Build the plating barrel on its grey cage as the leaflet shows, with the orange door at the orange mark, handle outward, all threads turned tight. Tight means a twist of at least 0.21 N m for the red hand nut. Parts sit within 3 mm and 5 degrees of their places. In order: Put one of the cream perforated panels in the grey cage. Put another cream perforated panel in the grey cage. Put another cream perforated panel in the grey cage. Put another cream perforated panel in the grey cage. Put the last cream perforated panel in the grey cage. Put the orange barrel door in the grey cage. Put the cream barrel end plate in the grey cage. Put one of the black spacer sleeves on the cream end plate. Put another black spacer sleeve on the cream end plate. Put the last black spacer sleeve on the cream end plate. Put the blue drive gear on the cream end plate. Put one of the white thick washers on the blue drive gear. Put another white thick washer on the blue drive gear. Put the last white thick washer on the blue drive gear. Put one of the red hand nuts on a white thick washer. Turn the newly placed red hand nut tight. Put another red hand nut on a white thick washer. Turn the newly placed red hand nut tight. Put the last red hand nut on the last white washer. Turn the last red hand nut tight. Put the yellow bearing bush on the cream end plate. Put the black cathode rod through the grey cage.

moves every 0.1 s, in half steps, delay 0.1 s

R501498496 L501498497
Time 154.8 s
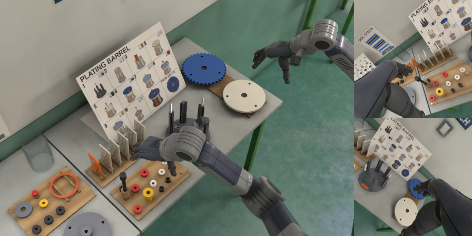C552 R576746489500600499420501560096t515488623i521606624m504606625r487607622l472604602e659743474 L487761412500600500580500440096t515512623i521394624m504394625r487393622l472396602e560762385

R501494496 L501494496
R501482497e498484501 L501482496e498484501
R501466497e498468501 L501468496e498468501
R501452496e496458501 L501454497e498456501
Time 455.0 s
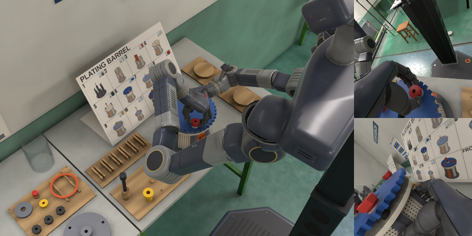C552 R516811500476513404403500524087t515492624i520594626m504594626r487594622l472591608e612775504 L517787470500600500402500522022t515472624i524436625m506435625r490457556l478458551e493749402

Rt500529503i500481500m501493500r501495500 L500498500500596500500t500488497i499505499m500506498e470384588
L502498499500560500500t500497500i500501500m500502500e490426560
L501498497500526500500t500501500i500499500m500499500
L501498497500508500500t499503500i500498500m500498500
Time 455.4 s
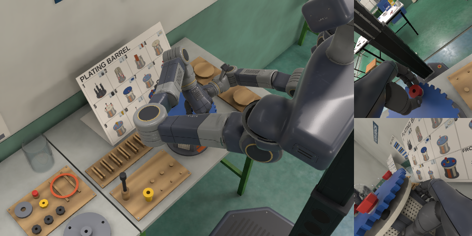C552 R516811500476513404403500524087t515492624i521594626m504594626r488594622l472591608e612775504 L517787470500600500429500570023t515473624i524436625m506434626r490457556l478458551e485726419

Lt499503499i500497499m500496499
Lt499504500i500495500m500495500r500501501l500500501
Lt500503500i500495500m500496500r500502504l500502504
L501500497500488500500l500501503
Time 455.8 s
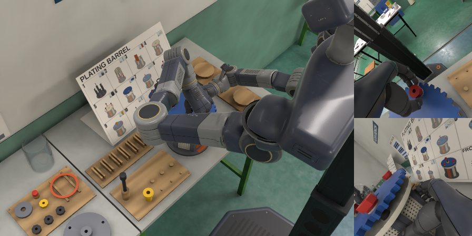C552 R516811500476513404403500524087t515492624i521593626m504594626r488593622l472591608e612775504 L517787470500600500431500573030t515476624i524432625m506430625r490457556l478458551e485726420

L501500497500452500500r500501506l501502505e490508463
L501498497500416500500l500500503
L501498496500402500500r500500502l500500503e487526411
L503500495502402499500r500500502l500500502
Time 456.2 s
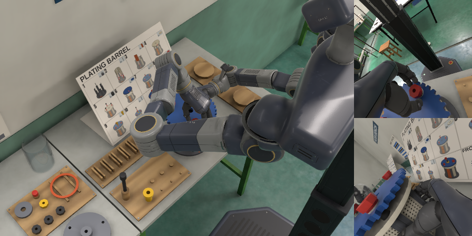C552 R516811500476513404403500524087t515492624i521593626m504594626r488593621l472591608e612775504 L517787470500600500411500546035t515478624i524429625m506428626r490459562l478460556e483728412

L503500497500402500500r500500502e501526403
L504498499500400500500
L502498499500402500500r500500502l501500501e515520405
L502498499500402500500
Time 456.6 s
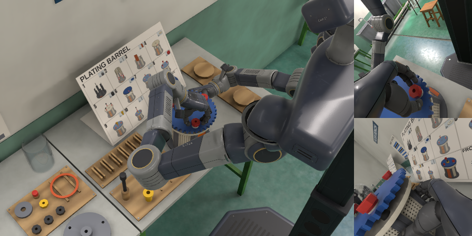C552 R516811500476513404403500524087t515492624i521593626m504594626r488593621l472591608e612775504 L517787470500600500407500464035t515478624i524429625m506428626r490459564l478460558e484734390

L502500499500402500500r500501501
L504500499501402502500l500501501e522510432
L504498499501408502500
L504498499500412500500
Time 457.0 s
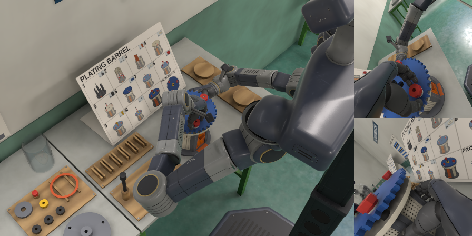C552 R516811500476513404403500524087t515492624i521593626m504594626r488593621l472591608e612775504 L517787470499600499455499411035t515478624i524429625m506428626r490460566l479461559e488737373

L504500499500410500500
L503500501500408500500
L501498502501404502500i499500500
L500500500501400502500
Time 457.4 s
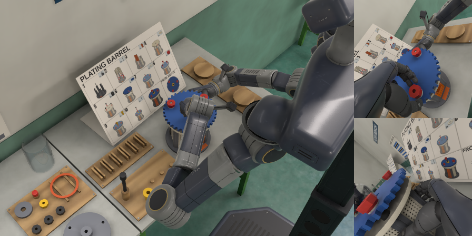C552 R516811500476513404403500524087t515492624i521593626m504594626r488593621l472591608e612775504 L517787470501600500521500402035t515478624i524429625m506428626r490460566l479461560e496748370

L500500500499400503500
L499500498498402501500
L503502497498414501500
L503504495496432501500
